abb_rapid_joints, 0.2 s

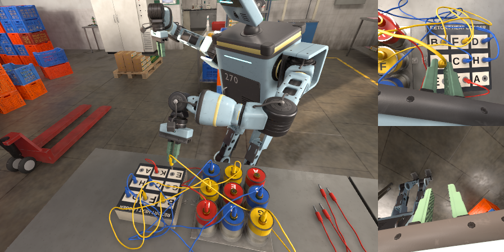R joints 143 75 -94 115 115 -115 46, 329 -387 438, 0 0 -100, 0 -100 0, 26. L joints 96 25 -82 83 54 -92 86, 615 173 225, 41 23 -88, 50 -87 0, 12. Torso joints 490. Base. Camera 820 614 710, -44 -68 -58, -82 57 -4
T_ROB_R: MoveAbsJ [143.2,74.5,-94.0,115.4,115.3,-115.0,46.3], vmax, fine, tool0;
T_ROB_R: g_MoveTo 26.4;
T_ROB_L: MoveAbsJ [96.3,25.2,-82.0,83.3,54.1,-91.8,86.0], vmax, fine, tool0;
T_ROB_L: g_MoveTo 12.1;
Set_torso [489.5];
Set_base [0.0,0.0,0.0];

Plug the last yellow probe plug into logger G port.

T_ROB_R: MoveAbsJ [143.2,74.5,-94.0,115.4,115.4,-115.0,46.4], vmax, fine, tool0;
T_ROB_L: MoveAbsJ [93.2,21.5,-86.5,78.4,47.6,-85.3,88.3], vmax, fine, tool0;
T_ROB_L: g_MoveTo 0.4;
Set_base [0.0,-0.2,0.0];
